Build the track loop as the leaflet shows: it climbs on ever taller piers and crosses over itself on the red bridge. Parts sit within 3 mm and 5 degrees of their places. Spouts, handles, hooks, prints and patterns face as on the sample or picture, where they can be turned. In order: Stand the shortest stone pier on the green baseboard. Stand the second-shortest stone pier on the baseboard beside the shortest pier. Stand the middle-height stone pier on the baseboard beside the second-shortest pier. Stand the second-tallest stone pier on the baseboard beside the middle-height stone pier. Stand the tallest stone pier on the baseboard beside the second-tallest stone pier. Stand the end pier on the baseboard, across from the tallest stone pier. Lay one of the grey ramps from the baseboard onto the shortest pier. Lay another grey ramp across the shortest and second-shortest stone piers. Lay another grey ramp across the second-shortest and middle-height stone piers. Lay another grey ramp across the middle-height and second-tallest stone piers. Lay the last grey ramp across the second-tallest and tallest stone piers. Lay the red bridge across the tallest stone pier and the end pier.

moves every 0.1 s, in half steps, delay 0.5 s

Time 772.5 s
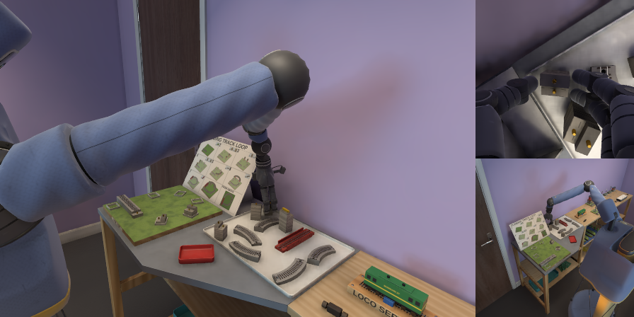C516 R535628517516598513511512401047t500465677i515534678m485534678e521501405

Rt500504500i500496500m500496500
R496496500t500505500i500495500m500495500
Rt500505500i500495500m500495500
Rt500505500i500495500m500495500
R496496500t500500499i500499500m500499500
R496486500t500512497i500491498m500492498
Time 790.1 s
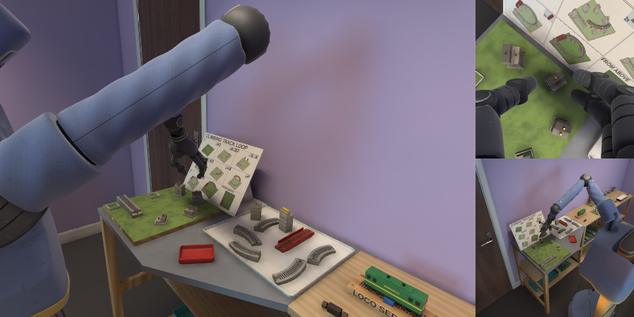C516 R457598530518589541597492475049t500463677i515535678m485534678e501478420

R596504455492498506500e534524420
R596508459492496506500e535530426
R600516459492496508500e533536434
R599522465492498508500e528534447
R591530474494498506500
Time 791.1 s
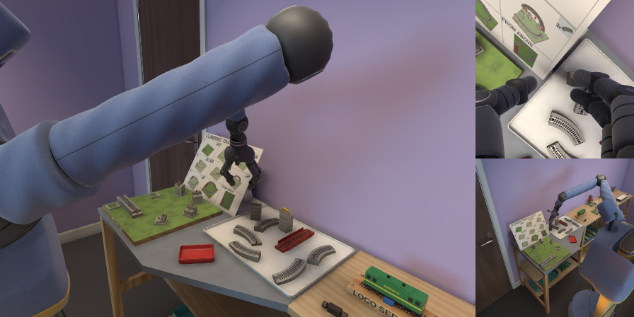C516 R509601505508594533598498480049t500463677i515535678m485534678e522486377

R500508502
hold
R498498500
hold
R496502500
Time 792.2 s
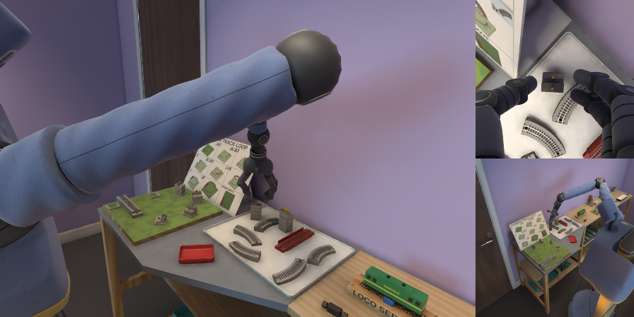C516 R523611505505595530598500482049t500463677i515535678m485534678e526495376

R496522498
R496508500
R498500500
hold
hold
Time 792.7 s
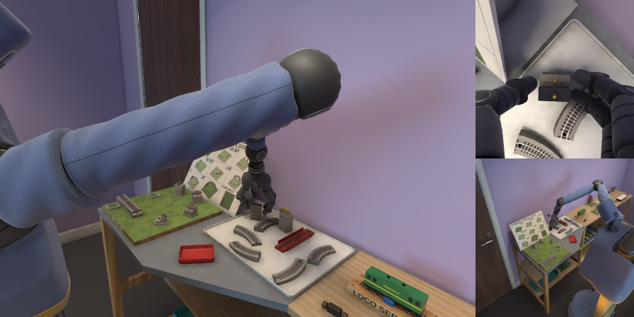C516 R522626505506595530598500481049t500463677i515535678m485534678e528502380

hold
Rt500505500i500495500m500496500
R496496500
Rt500505500i500495500m500496500
Rt500505500i500495500m500496500
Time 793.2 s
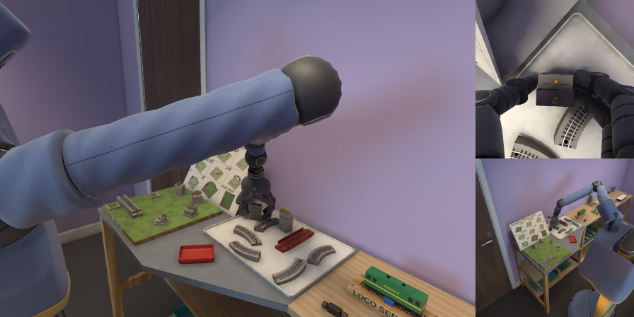C516 R522630505506595530598499481049t500463677i515535678m485534678e529505381

R498496500t500505500i500495500m500496500
Rt500499500i500501500m500500501
Rt500512496i500492497m500492498
Rt500524491i500482494m500482494
Rt500532486i500475491m500475491
hold
Rt500531487i500475491m500475491
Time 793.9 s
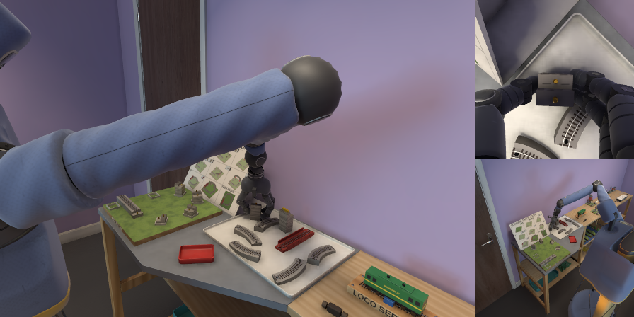C516 R522630505506595530598499481037t500470677i515529678m485530678e529505380

Rt500530487i500474491
hold
hold
R498490500
R498480500
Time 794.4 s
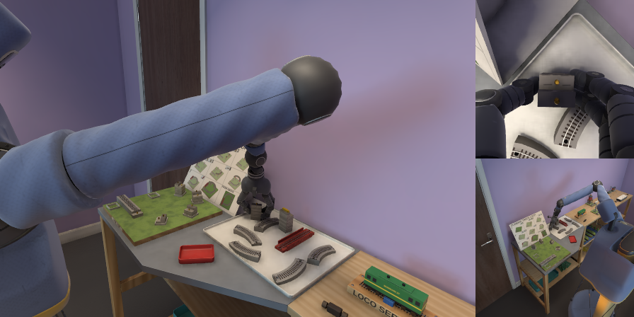C516 R522630505506595530598499481033t500472676i515528677m485529678e529505380

R490462498
R476446493502504500500
R454434492504508500500
R432428495506510500500e487462487
R416428504506512500500e484458501
R404438512506512502500e485468513
R399450521508514502500e483474525
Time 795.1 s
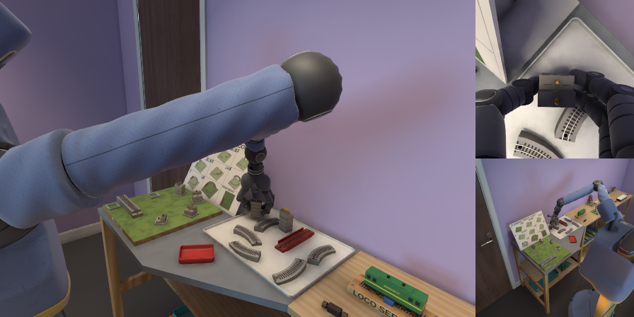C516 R521625505507595531598499480033t500472676i515528677m485529678e528503379

R397460525508514502500e482474535
R395466525508514502500e478474547
R391470529508516502500e477474557
R389476531508516502500e471476569
R392480535506516504500e464476580
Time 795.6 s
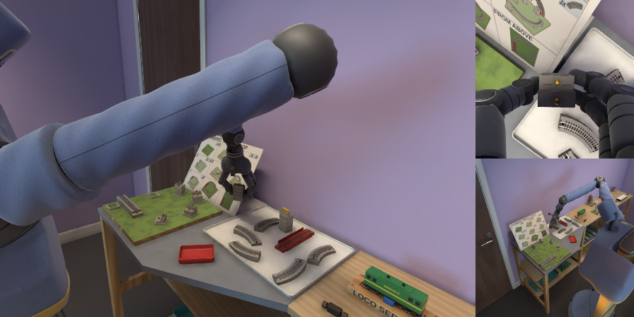C516 R501608505510593535596501470033t500472676i515528677m485529678e525493378

R394486537504518504500e456476588
R392488539500518504500e448476596
R392494539498516504500e441480603
R392496541496516502500
R394502541494518502500
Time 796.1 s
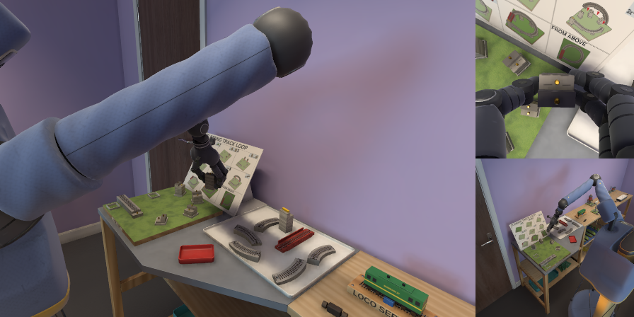C516 R474600513514590541590505457033t500472676i515528677m485529678e517484392

R394506545494518502500
R398510547492518502500e417498606
R398516549490516502500e411504606
R400524551490516502500
R404532552492516502500
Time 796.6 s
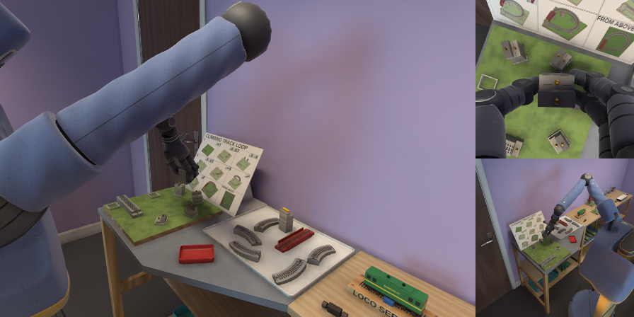C516 R446599523518591537582507443033t500472676i515528677m485528678e501477418

R414542554492514500500
R432554553494512500500
R456558546496510500500
R482558533498508500500
R497546520
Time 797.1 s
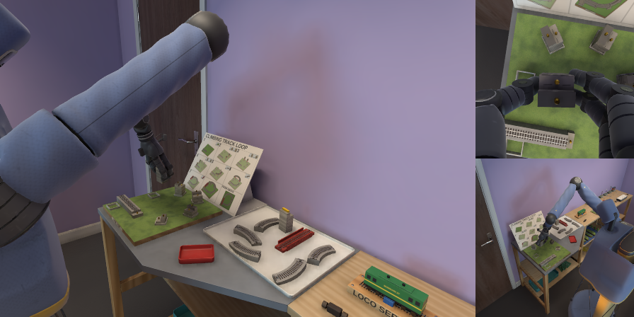C516 R422603533521594528573504431033t500472676i515528677m485528678e478476446

R502530508500502500500
R502516500
R500504498
hold
hold
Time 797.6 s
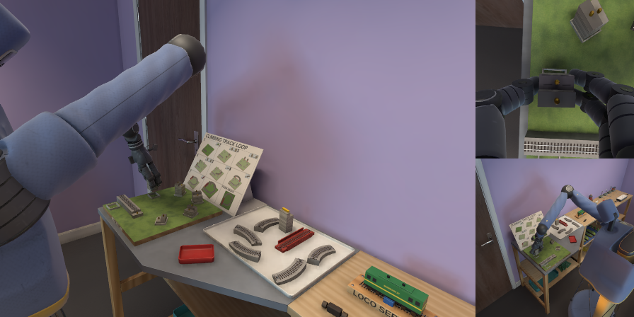C516 R407618546523595519564500423033t500472676i515528677m485528678e461488466

hold
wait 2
R500498498
hold
hold
Rt500530488m500474490
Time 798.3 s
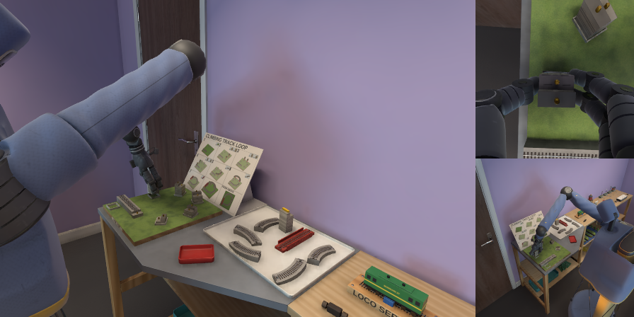C516 R408622547524595519564500423033t500472676i515528677m485528678e460491468

hold
R498498498
R498502498498502498500
R496506498496504496500
R496508498
R498508500e488504509
R500510498500500498500
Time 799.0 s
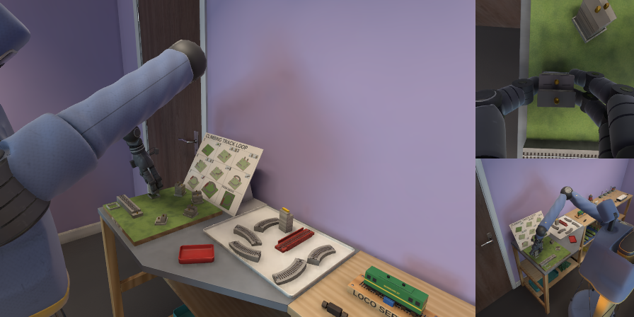C516 R408622547523595519564500423033t500472676i515528677m485528677e461491468

R500508498
R498508498
R498506498
R498504498
hold
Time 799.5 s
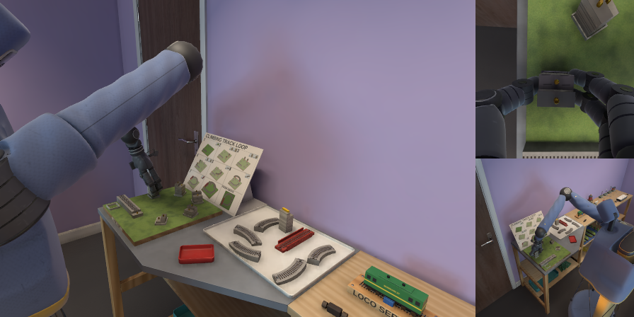C516 R408624547526595517562497422033t500472676i515528677m485528677e458492470

hold
R498500500t500519494i500484496m500484495
Rt500503499i500497499m500497499
Rt500499500i500501500m500501500
R498498498t500498500i500502500m500502500
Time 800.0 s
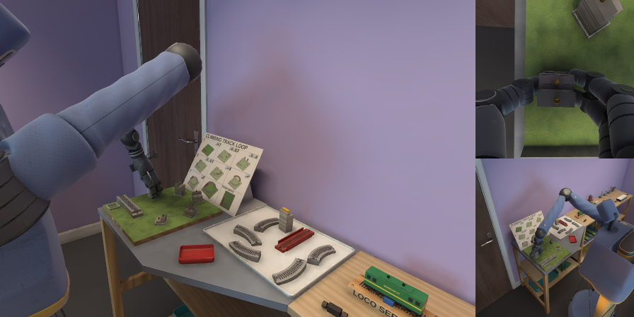C516 R408626547526595517562497422033t500472676i515528677m485528677e457493471

R498488498t500497500i500502500m500502500
R500474500t500498500
R502452500500502500500
R510436502502504502500t500499500i500501500
R528422503506510502500t500498500m500501500
R548416500510516504500i500501500
R568420493512520505500
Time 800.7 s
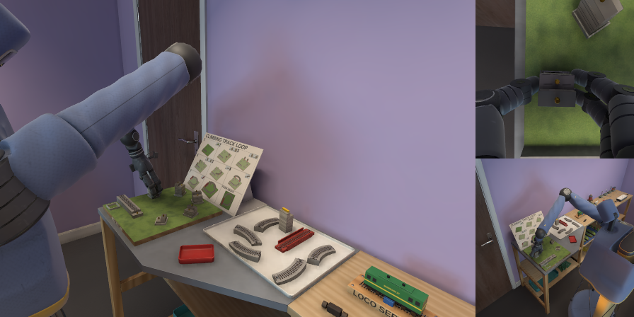C516 R408626547526595517562497422039t500469676i515531678m485531678e457492471

R581430484514522505500e563462429
R589442476516524505500e548442420
R591448472516526505500e550446416
R591454468516526505500e566472417
R595462466518526507500e580494414
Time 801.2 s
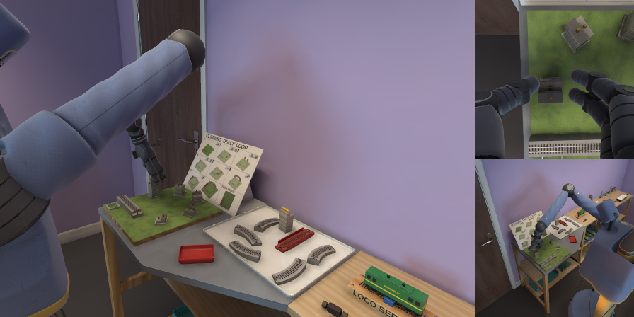C516 R413609547526595519557501418043t500467676i515532678m485532678e462484463

R597468465518528509500e582504412
R598470463519530511500e582510408
R596474459517530513500e582516406
R594478460515530513500e578520404
R594482460515530515500e574528404
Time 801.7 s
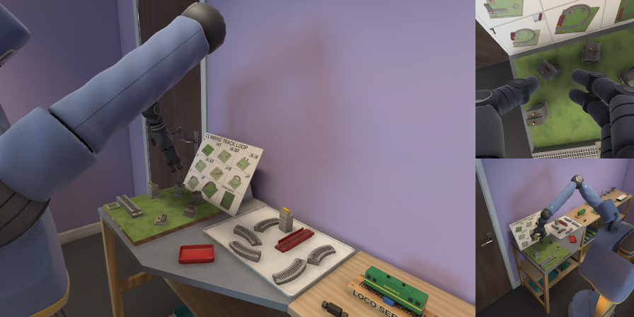C516 R434595543525593526539515409044t500466676i515532678m485533678e478472442

R594486460513530517500e572532403
R594488458511530520500e566536403
R592490458509528520500e560540405
R592492460507528520500e554542407
R592492460505528522500e548540412
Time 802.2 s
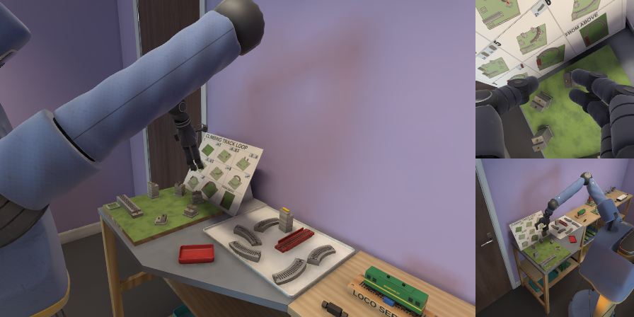C516 R463587532523591536510534407044t500466676i515532678m485533678e499474418

R590496456503530524500e542542418
R590498456501528524500e536542422
R590502456499528524500e531542432
R590504454497528526500e527540439
R592506452495528526500
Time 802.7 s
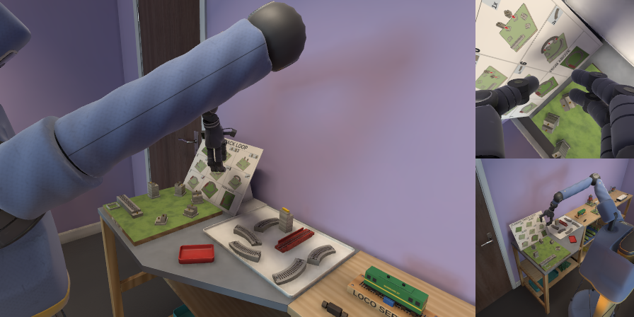C516 R489585522517591539478542412044t500466676i515532678m485533678e516482392

R592510452493526524500
R592514450493526524500
R588520450491524522500e515532469
R586526446491524520500e513532475
R580534446491522520500e513534477
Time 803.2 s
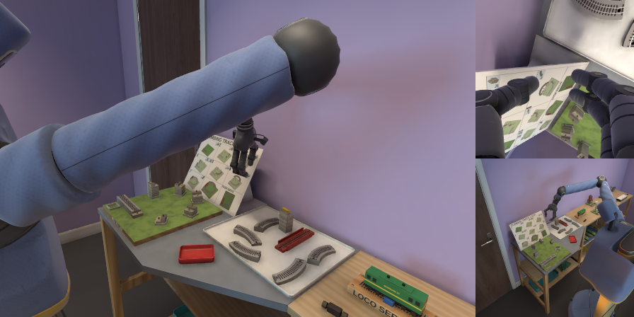C516 R513586510505593536447533422044t500466676i515532678m485533678e525492373

R566544447493520516500e513536479
R552550452493518512500e511534481
R526550461494514510500
R507546472496510508500
R495534484
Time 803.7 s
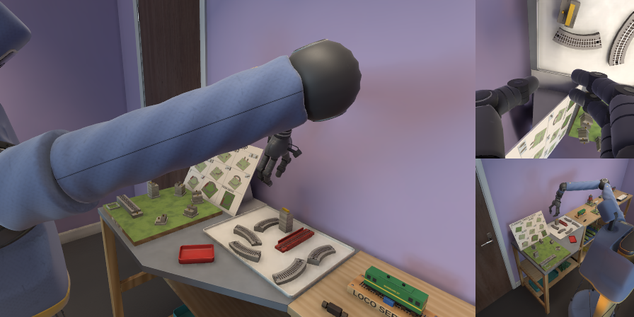C516 R538591497492595530425514435044t500466676i515532678m485533678e530501363

R494522494498502500500
R496510500
hold
hold
hold
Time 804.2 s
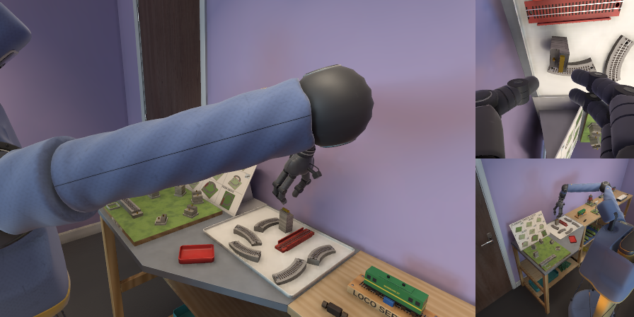C516 R549604485483595527416500446044t500466676i515532678m485533678e533509357

hold
R496496500
hold
R496496502
R496496502
R496496500
hold
R496500500
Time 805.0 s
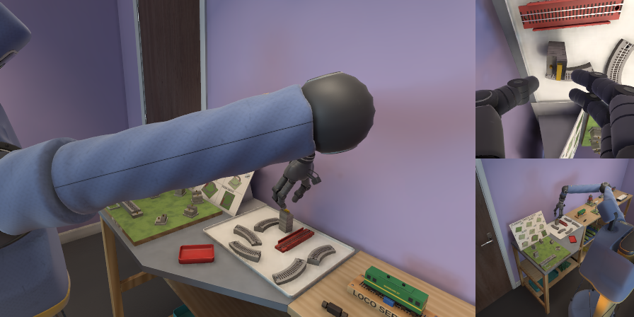C516 R549607484483595526415500447044t500466676i515532678m485533678e533511357

R496520500
R494544500500502500500
R496564498
R494572498e510538504
R496562500e508532504
R496544500e506526504
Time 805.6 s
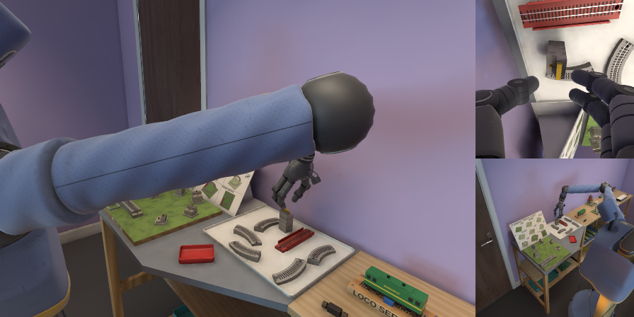C516 R549607484484595526415500447044t500466676i515532678m485533678e533511357

R496524500e504518502
R496510500
hold
hold
hold
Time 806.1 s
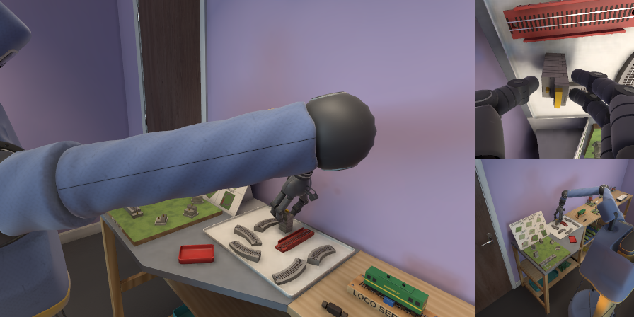C516 R549623484483595526415499448044t500466676i515532678m485533678e535519358

R498496498t500504500i500495500m500496500
hold
Ri500495500m500496500
Rt500504500i500495500m500496500
Ri500495500m500496500
R498494500t500504500i500495500m500496500
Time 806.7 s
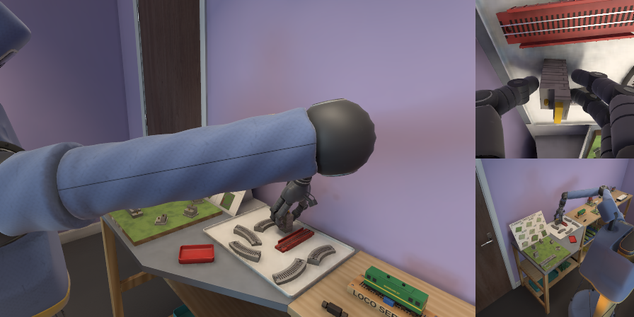C516 R548627484484595526415500448043t500466676i515532678m485532678e536521358

R498484500t500499500i500501500m500496500
R496470500t500505499i500496499m500496499
R486450503502500498500t500518494i500486495m500488496
R472436505502500496500t500530487i500477491m500480492
R446428510502500492500t500531486i500476490m500477491
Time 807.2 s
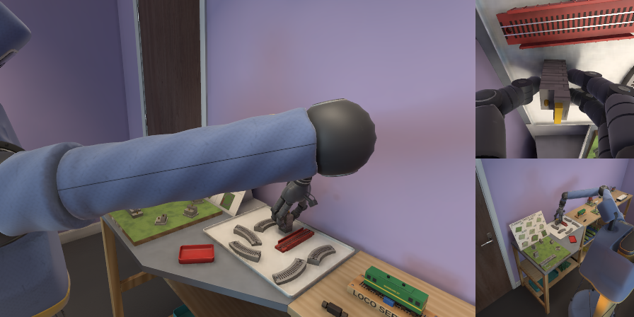C516 R549627484484595526415500448032t500471676i515525678m485526678e536521358

R421428516504500490500t500531486i500475490m500476491e490464492
R405438518503500488500e490464494
R397448519503500486500t500530487e492472502
R393460521503500486500e493474512
R389468523505500486500e491472522
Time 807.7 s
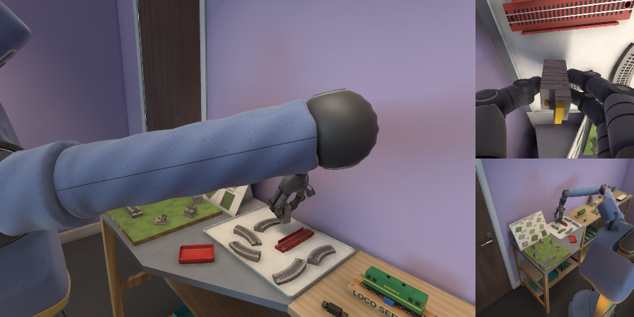C516 R545616485486595528415502448028t500474676i515524678m485525677e535517356

R387470523505500484500
R387474523505500484500
R387478523505500486500
R387482523505498486500e483464561
R387484523503498488500
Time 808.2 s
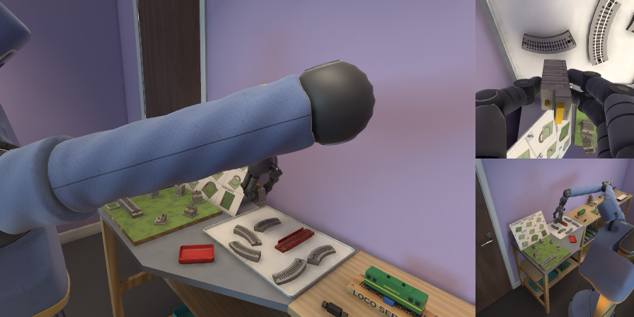C516 R523604489497595531415514449027t500474675i515524678m485525677e532507356

R385488523502498490500
R385490523502498494500
R385490523502498496500e464466590
R387494521500498498500e458464592
R385494523
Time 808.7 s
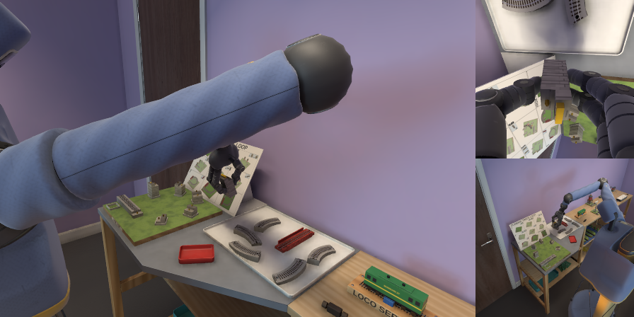C516 R491597495512592536419530450027t500474675i515524678m485525677e528498369

R387496525498496502500
R387498525496496506500
R387502523494496510500e462492578
R389502523495494512500
R389502525495494514500
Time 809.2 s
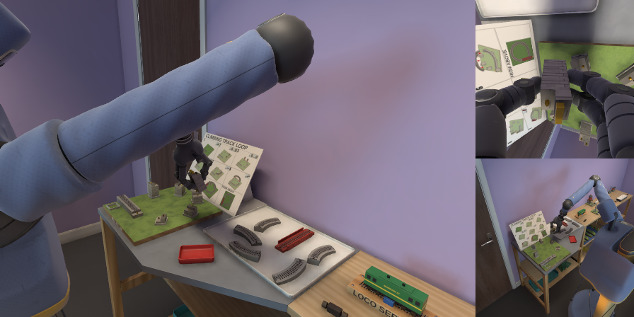C516 R461596501516591538421535449027t500474675i515524678m485525677e518487393

R389506525495494514500
R389510525495494516500e469520568
R389514523493494518500
R389516523493496518500
R391520525495496516500
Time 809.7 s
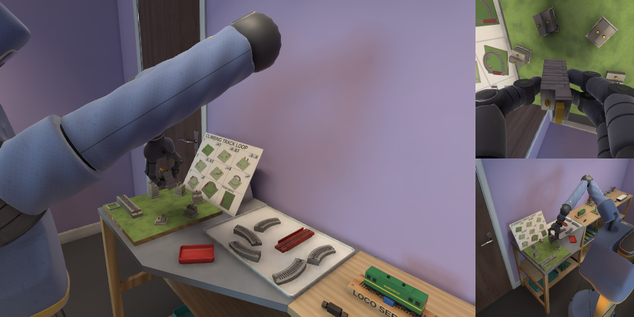C516 R432596507509593535421528445027t500474675i515524678m485525677e507482415

R393526523495494516500e471540565
R395532523497494516500
R403540521497496514500
R415546518497496512500
R437550513498498508500
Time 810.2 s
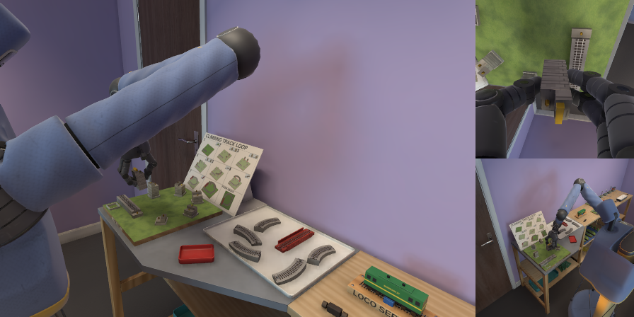C516 R403600513494596529421513441027t500474675i515524678m485525677e497487434

R460548508500498506500
R480538503
R494526500500500502500
R498512500
Re502500498
